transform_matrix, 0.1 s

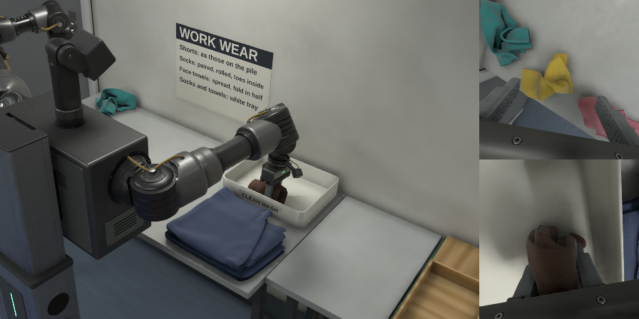R 612 -218 778, -14 -1 -99, -99 -5 14, 36. L 486 602 956, 25 13 -96, -92 -29 -27, 100. Base. Camera -620 -1004 1847, 67 51 -54, 63 -78 5
right matrix: 0.050 -0.988 -0.143 0.612 -0.999 -0.050 -0.007 -0.218 0.000 0.143 -0.990 0.778; gripper: 0.036
left matrix: 0.309 -0.918 0.247 0.486 -0.950 -0.286 0.127 0.602 -0.046 -0.274 -0.961 0.956; gripper: 0.100
base: 0.000 0.000 0.000

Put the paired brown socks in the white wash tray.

right matrix: 0.050 -0.988 -0.143 0.617 -0.999 -0.050 -0.007 -0.217 0.000 0.143 -0.990 0.779; gripper: 0.064
